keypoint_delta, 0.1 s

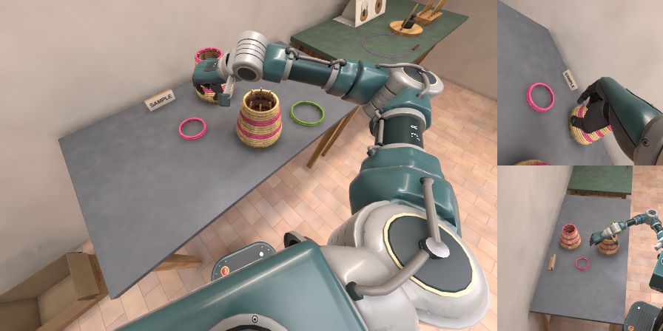R -129 346 468, -16 91 37, -92 -28 28, 17, tips 15 25 125, 15 69 126, 7 44 74, -9 40 66, -22 39 60. Base. Camera 532, 0 86 50, 100 0 0

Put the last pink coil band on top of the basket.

R477540494506501498501497508t500500500i500500500m500500500r500500500l500500500 B500500500
